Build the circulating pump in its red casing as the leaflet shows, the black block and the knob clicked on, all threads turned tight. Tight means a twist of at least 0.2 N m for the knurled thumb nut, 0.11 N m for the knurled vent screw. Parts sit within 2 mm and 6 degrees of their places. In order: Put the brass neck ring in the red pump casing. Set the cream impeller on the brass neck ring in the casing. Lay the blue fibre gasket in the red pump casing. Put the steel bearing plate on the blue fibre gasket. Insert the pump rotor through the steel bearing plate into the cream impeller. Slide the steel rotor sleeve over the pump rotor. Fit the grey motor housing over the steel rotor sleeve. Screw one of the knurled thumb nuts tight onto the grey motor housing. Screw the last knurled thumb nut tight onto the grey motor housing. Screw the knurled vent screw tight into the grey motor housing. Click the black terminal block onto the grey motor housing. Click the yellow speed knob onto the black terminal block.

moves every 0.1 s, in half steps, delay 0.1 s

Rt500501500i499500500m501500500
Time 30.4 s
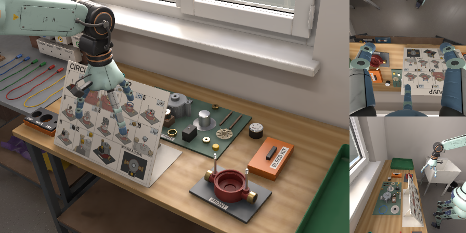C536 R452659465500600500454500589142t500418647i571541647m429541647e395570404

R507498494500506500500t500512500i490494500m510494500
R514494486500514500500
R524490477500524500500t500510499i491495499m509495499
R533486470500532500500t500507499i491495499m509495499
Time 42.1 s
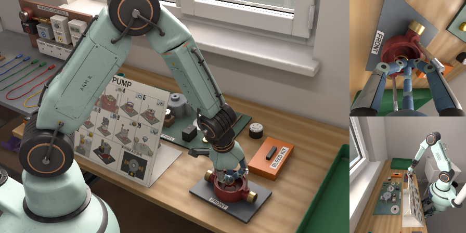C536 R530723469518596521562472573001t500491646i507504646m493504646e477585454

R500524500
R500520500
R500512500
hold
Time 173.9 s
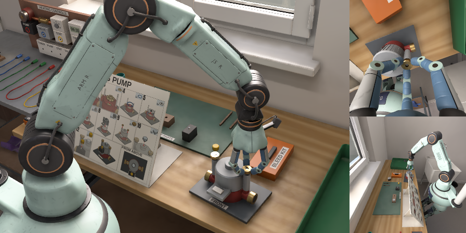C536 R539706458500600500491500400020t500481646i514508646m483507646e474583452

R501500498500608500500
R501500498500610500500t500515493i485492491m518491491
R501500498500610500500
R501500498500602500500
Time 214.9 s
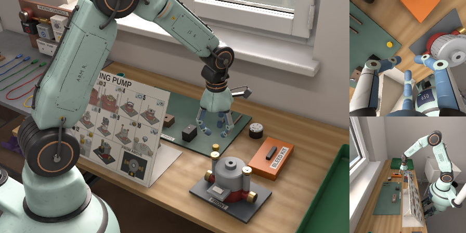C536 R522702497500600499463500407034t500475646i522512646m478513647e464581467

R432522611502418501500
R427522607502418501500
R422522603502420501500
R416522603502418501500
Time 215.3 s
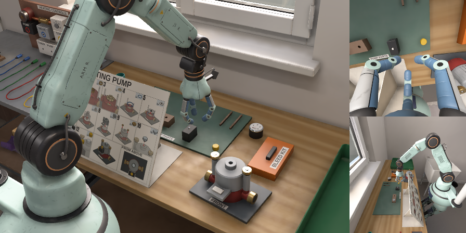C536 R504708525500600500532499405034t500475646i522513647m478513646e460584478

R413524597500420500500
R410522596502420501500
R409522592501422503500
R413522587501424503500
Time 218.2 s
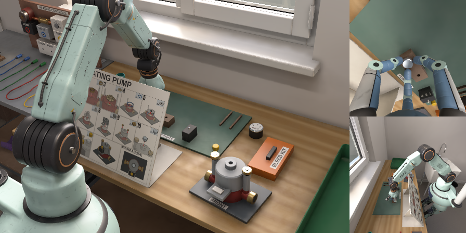C536 R468727561500600500599500486027t500480646i519511647m481511647e448600504

Rt500505500i500500499
Rt500500499m504497500
Rt500502499i498498499m502498499
Rt500506498i493496498m506496497
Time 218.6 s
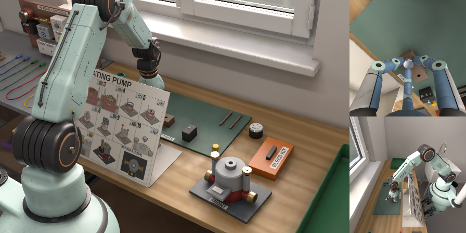C536 R468727561500600500599500486023t500482647i519511646m484509647e448600504

Rt500508497i492495497m507496496
R499500502t500508497i492495497m508496496
R502492501t500508497i491494496m509495496
R502472501t500507497m508495496
R503446499500498500500t500506498i493496497m506496497
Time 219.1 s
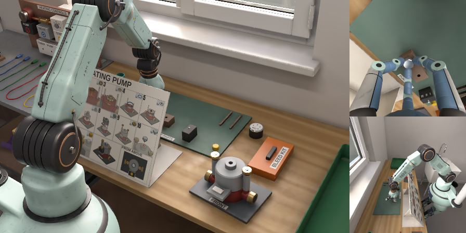C536 R468726561500600500599500486020t500483646i517510646m485509646e448600504

R514424492500488500500
R534414483500474500500t500507497i492495496m507495496
R562422472500456500500i491494496m509495496
R588446461498436499500t500509496i490493495m510494495
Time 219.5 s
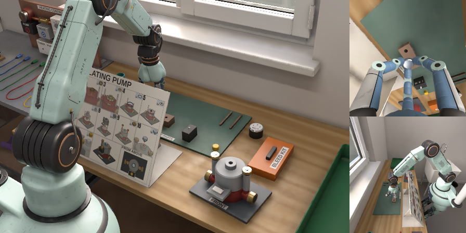C536 R472711559500600501600500496020t500483647i517510646m485509646e447592497

R606468453498422499500
R613482451500416500500m509494495
R610490448500414500500
R608492443498412499500
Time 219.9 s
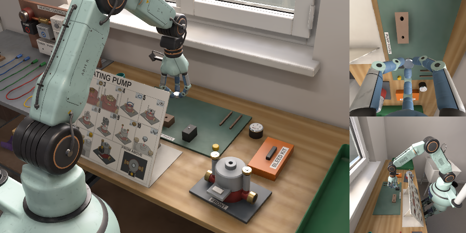C536 R494703550500600501587500549020t500483647i517510646m486509646e455589489

R602490436499410497500
R589488429501410498500
R578488421501410498500
R564490411499410497500
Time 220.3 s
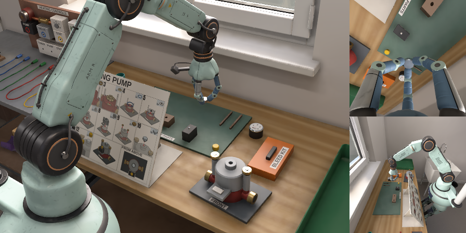C536 R516701536499600501538500592020t500483647i517510646m486509646e464590483

R549490405499410497500
R537490398498410499500
R524490387498410499500
R512490378498410499500
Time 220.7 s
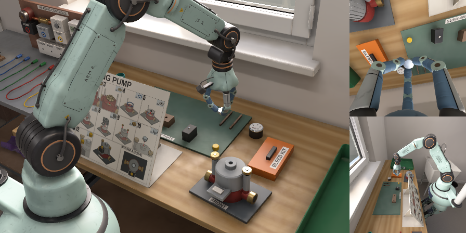C536 R528698515500600501472499596020t500483647i517510646m486509646e467586474

R505488376498412499500
R499490375498414499500
R496492381500416500500
R496492387498422499500
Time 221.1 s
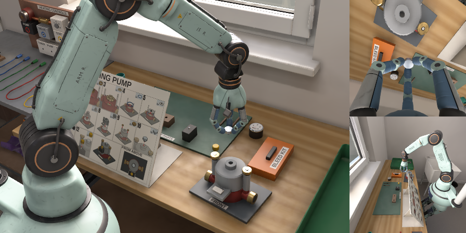C536 R530696488500600500418500558020t500483647i517510646m486509646e465580462

R499500408498434499500i490493494m508495496
R498512437498454499500
R500516466498474499500
R500508489t500507497i491494496m506495497
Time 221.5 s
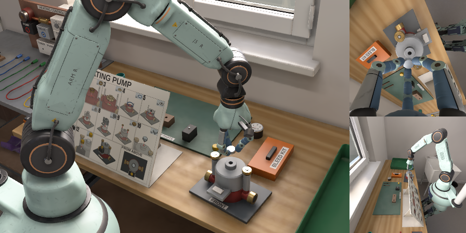C536 R529696467500600501401500513020t500483647i517510646m486509646e463577454

Rt500506497i493495497m505496498
hold
hold
hold
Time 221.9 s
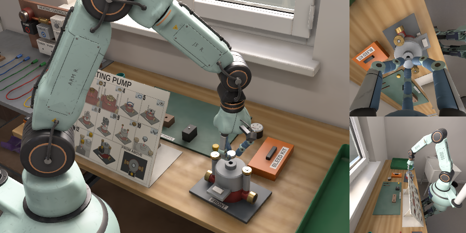C536 R529697466500600500400500509020t500483647i517510646m485509646e464577454

hold
hold
R499510502500494500500
R499520504500490500500
R499526502
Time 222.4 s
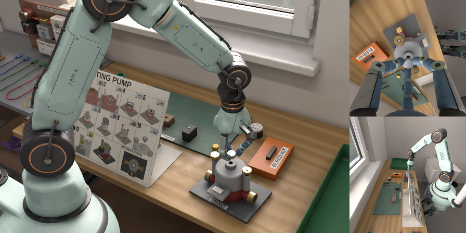C536 R529698466500600500400500508020t500483646i517510646m485509646e464577454

R500528500
R500518500
hold
R500500500
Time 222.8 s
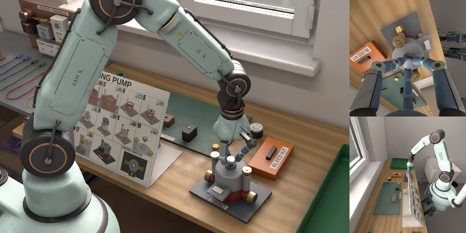C536 R529703466500600500400500505020t500483646i517510646m485509647e467579455

Ri492493496m508495496
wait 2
R501500498500512500500i492494496
R501500498500528500500
R500500500500560500500
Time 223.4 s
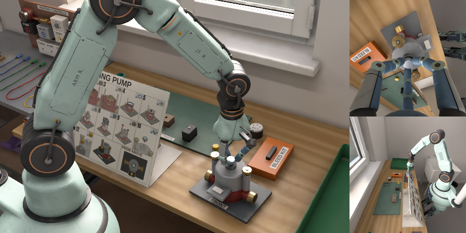C536 R529703467500600500400500509020t500483646i517510646m485509646e467579455

R500500500500592500500t500508497i490493495m509494496
R500500500500606500500t500507497i491494495m507495496
R500500500500606500500t500508497i490493495m508495496
R500500500502608501500t500509496m508494495
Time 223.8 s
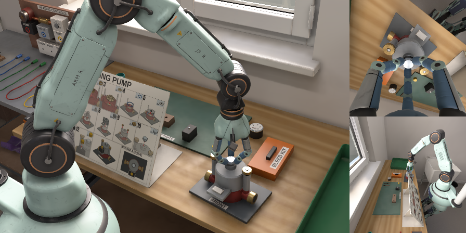C536 R529703467500600500417500556020t500483647i517509646m485509646e467579455

R500500500502608501500
R500502500500610500500t500509496i489494495m508495496
R500500500499608502500
R499500502500610500500
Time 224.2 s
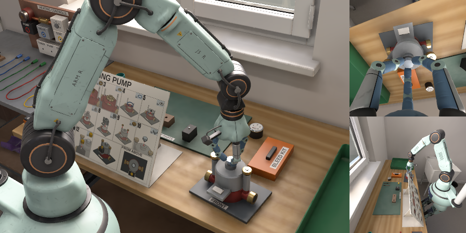C536 R529703466500600500494500600020t500483647i518509646m486508646e467579455

R499502502500610500500
R499500502502610501500
R501500503502606501500
R501500503500608500500
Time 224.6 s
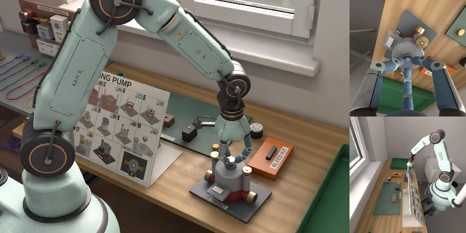C536 R529703466500600500569500572020t500482647i517509646m485508646e467579455

R501500503500608500500
R501500503500610500500
R503500503500608500500
R503500503500608500500
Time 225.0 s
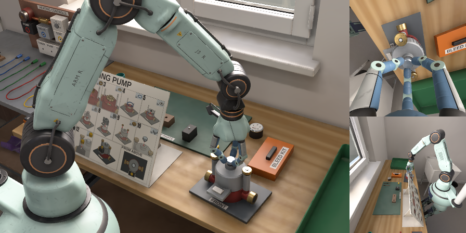C536 R529703466500600500600500508020t500482647i516509646m485508646e467579455

R503500503501610498500
R503502503501608498500
R504500501500606500500i492494496m509495496
R504500501500606500500
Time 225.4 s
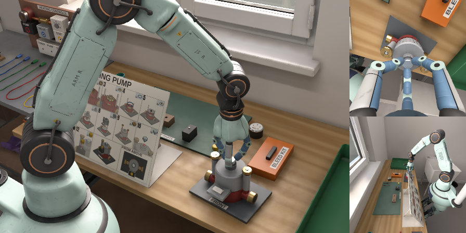C536 R529704466500600500566500425020t500482647i516509645m484508646e467579455

R504502501500606500500
R504500501500608500500
R504500501500608500500
R504502501501606498500
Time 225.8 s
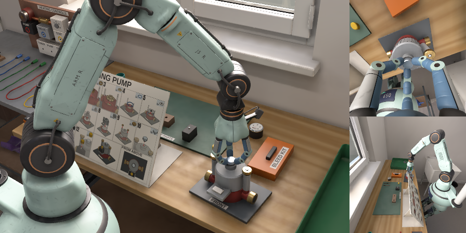C536 R529704466499600500490500401020t500483647i516509646m484508647e467579455

R504502500500608500500
R503500499500608500500
R503500499498602499500
R503500499500564500500
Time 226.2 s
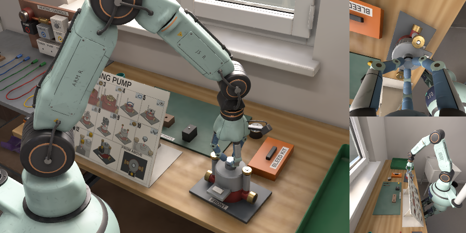C536 R529704467500600500421500439020t500483646i516510646m484508647e467579455

R503502499500522500500
hold
Rt499508496i492493495m510494495
Rt499506497i494494496m508496496
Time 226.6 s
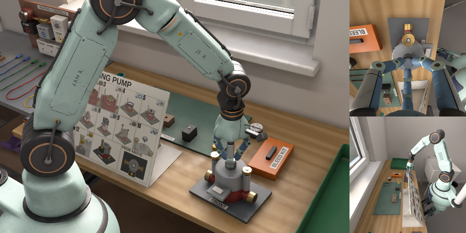C536 R529704467500600500407500465020t500483646i516510646m484508647e467579455

R501500498500494500500t500502499i498498499m503499499
R501500498500488500500t500499500i501501500m499500500
R501500498500478500500t500497500i503502500m497502500
R501502498500464500500t500495500i504502500m496503500
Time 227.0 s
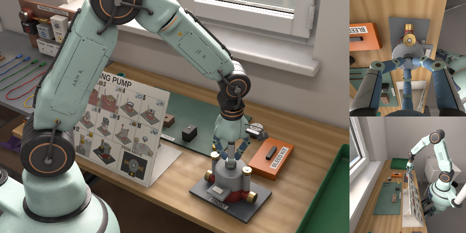C536 R529704466500600500409500459022t500482647i517511646m483509647e467579455

R501502498500434500500t500493500i505502501m495504500
R500500500500408500500t500495500i502501501m497503500
R500500500501398498500t500498500
R500500500501394498500
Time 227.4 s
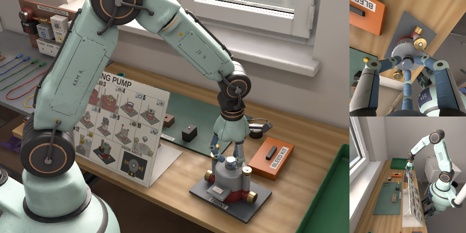C536 R529704466500600500444500417034t500475647i521513646m478512647e467579455

R498500499500392500500
R500500500500394500500
R500500500500392500500
R500500500500392500500
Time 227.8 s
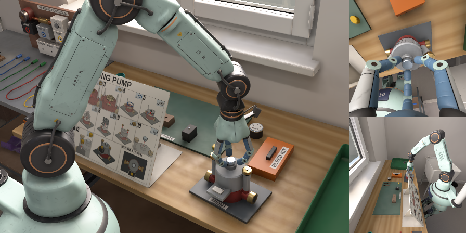C536 R529704466500600500522500403033t500476646i521513647m478513647e467579455

R500500500500394500500
R500500500500392500500
R500500500500394500500
R500500500500392500500
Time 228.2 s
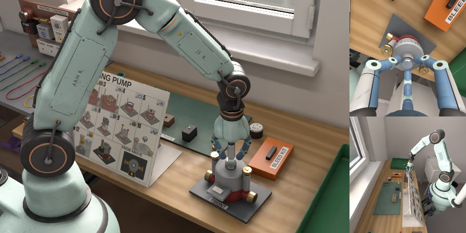C536 R529704466500600500586500449033t500476646i521513647m478513647e467579455

R500500500500392500500
R500500500500392500500
R500500500500392500500
R500500500500392500500
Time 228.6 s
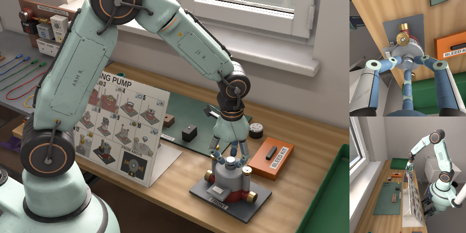C536 R529704466500600500596500527033t500476646i521513647m478513647e467579455

R500500500500392500500
R500500500500394500500
R500500500500394500500
R500500500500394500500
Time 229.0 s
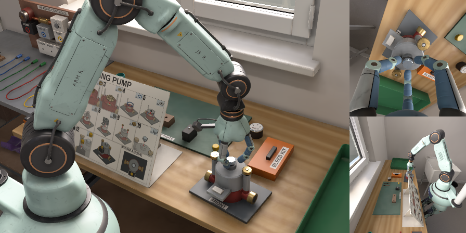C536 R529704466500600500545500589033t500476646i521513647m478513647e467579455

R500500500500396500500
R500500500500392500500
R500500500501392498500
R500502500501392498500
